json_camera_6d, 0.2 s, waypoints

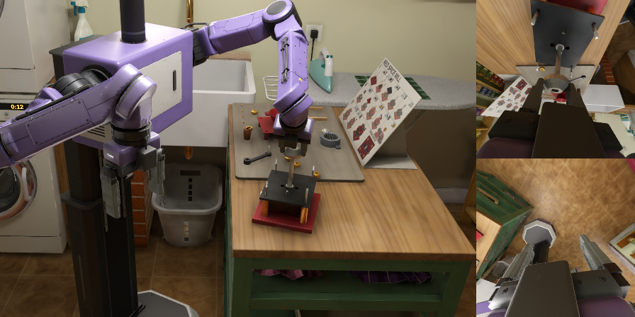R -190 73 983, -4 88 48, -62 35 -70, 94. L 148 -27 1421, 9 49 87, -97 -17 20, 47. Base. Camera 851, 4 -88 -48
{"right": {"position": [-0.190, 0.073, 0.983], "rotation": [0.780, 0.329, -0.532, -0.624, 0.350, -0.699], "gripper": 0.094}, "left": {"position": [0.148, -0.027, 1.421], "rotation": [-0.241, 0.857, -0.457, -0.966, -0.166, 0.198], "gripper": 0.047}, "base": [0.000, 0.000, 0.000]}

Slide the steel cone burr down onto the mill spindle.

{"right": {"position": [-0.190, 0.072, 0.983], "rotation": [0.780, 0.328, -0.533, -0.624, 0.350, -0.699], "gripper": 0.094}, "left": {"position": [0.147, -0.016, 1.428], "rotation": [-0.241, 0.856, -0.458, -0.966, -0.165, 0.200], "gripper": 0.036}, "base": [0.000, 0.000, 0.000]}
